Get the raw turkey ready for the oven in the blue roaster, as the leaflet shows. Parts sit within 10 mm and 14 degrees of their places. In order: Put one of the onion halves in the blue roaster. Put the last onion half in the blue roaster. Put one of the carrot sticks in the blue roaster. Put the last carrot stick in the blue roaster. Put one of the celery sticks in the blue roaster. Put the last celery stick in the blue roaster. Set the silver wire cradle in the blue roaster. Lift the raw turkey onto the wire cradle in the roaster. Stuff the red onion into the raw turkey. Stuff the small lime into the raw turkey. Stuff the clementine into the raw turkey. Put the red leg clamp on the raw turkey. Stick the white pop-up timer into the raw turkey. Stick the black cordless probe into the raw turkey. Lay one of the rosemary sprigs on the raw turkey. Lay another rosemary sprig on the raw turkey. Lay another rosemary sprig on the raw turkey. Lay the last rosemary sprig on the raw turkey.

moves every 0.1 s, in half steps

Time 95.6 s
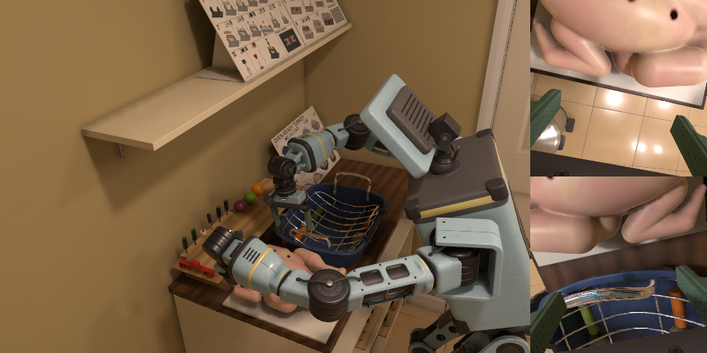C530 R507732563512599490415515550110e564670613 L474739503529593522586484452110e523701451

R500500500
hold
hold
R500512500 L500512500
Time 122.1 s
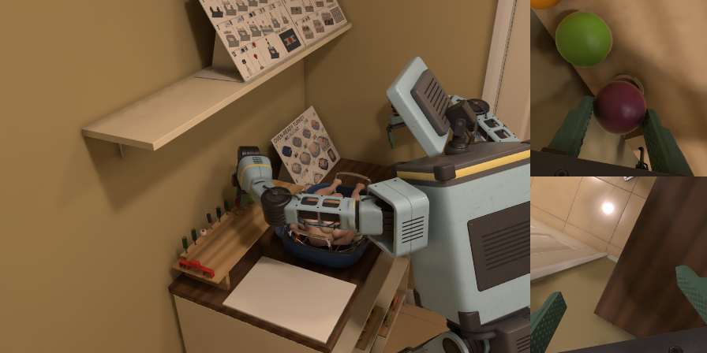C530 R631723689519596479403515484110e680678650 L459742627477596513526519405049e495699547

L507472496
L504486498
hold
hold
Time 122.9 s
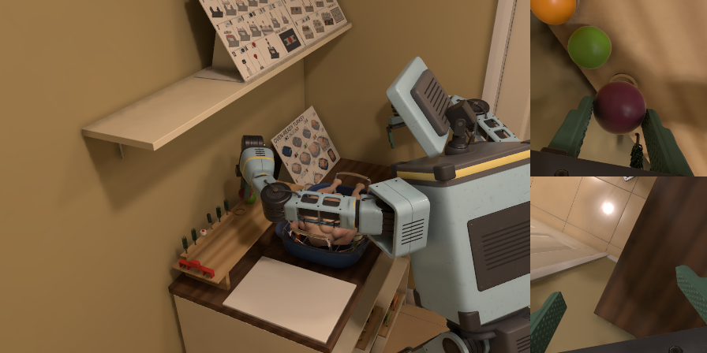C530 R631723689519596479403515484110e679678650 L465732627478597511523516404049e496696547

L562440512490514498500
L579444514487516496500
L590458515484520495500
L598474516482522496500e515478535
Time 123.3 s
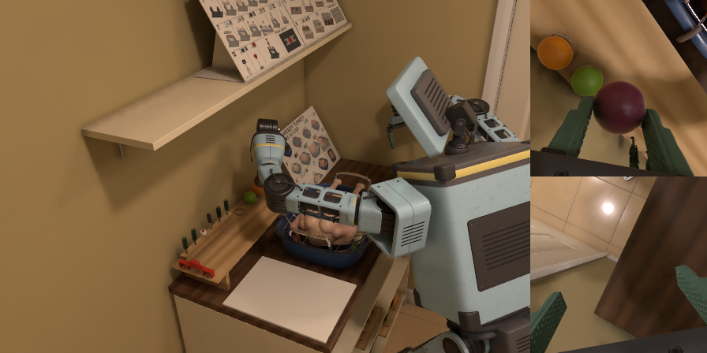C530 R631723689519596479403515484110e679678650 L482722630481598504510506401049e498691553

L603488518482522496500e518474536
L603496518482522496500e521468537
L603496518484522495500e524458539
L602502516482522496500e529454539
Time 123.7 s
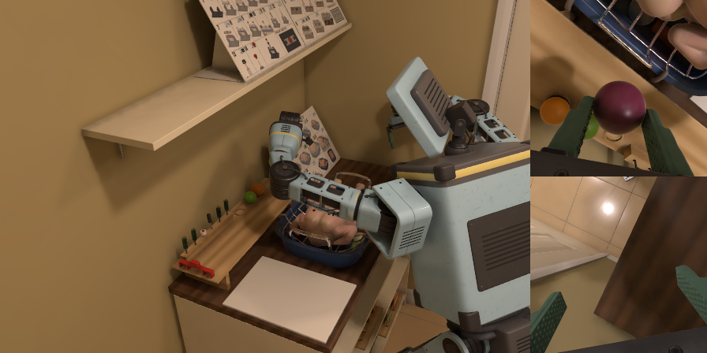C530 R631723689519596479403515484110e679679650 L504721634484598494494493400049e502684561

L605498517484522495500e534448541
L605500517481522494500e540456549
Re500500500 L603498518481522494500e548460552
L603500518482522496500e554464554
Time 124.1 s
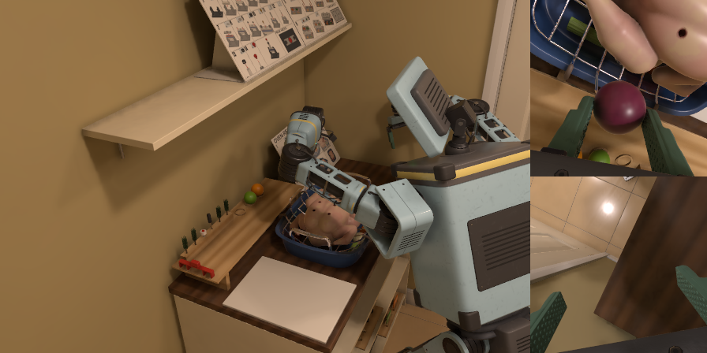C530 R631723689519596479403515484110e679678650 L526721638485597483477480405049e511674571

L602502516484522495500e555472551
L602504516484522495500e558482554
L599516515484522495500e562486552
L596520517487520496500e564492553
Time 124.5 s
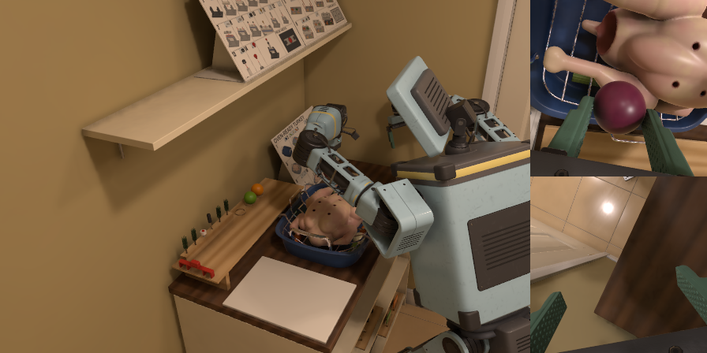C530 R631723689519596479403515484110e680678650 L548723641485595474462470413049e524669583

L583534514487516497500e554512545
L569532512489512496500e547518539
L549522509494508496500
L531520504496506497500
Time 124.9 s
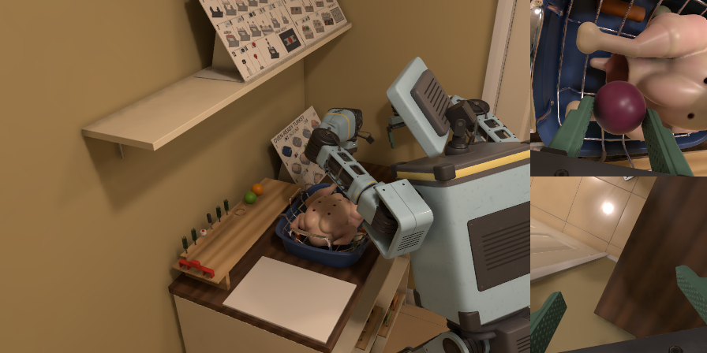C530 R631723689519596479403515484110e680678650 L561729643484594469454465418049e534672591

L515508504
L505502502500500500500
hold
hold
L499512498502500499500
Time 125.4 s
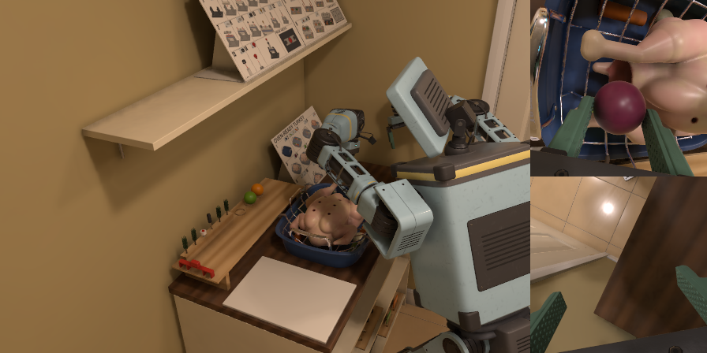C530 R631723689519596479403515484110e680679650 L562730644484594469454465419049e535673593

L499526498504500498500
L498544496505500497500
L498558496509500496500
L497566495509500496500
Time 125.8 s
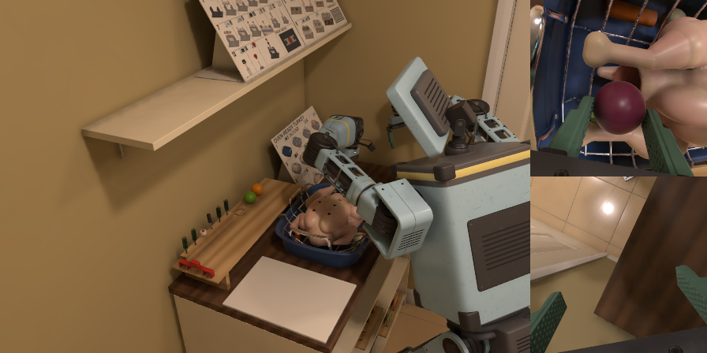C530 R631723689519596479403515484110e680679650 L562739643486595473453469417049e531677591

L496570493509498496500
L496566491
L493558490
L495546489
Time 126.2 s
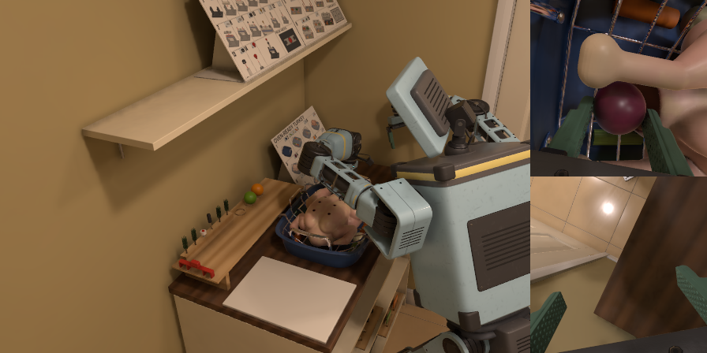C530 R631723689519596479403515484110e680679650 L561752642488596476453474416049e527683590

L495540489e495510498
L496526493e496504497
L497518495
L498510496
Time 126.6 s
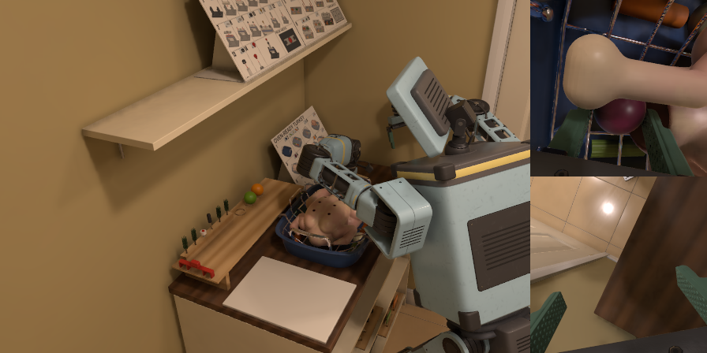C530 R631723689519596479403515484110e680678650 L560758640488596476453474416049e527685590

hold
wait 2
L498504496
L499500498500500500500
L499494498498500501500
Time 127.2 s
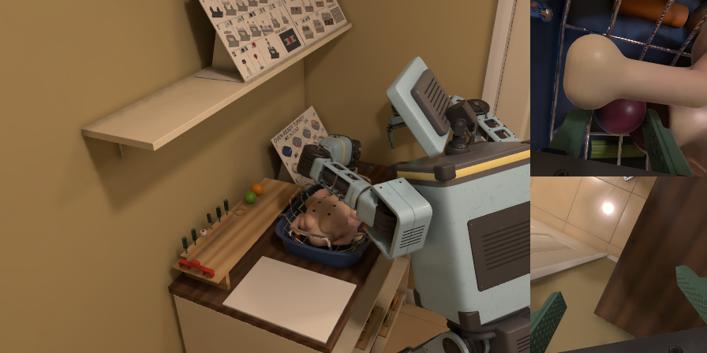C530 R631723689519596479403515484110e680678650 L560758640488596475453473416049e527685590

L499490498496500502503
L499486498496500502500
L499484498496500504495
L499486498496500504496
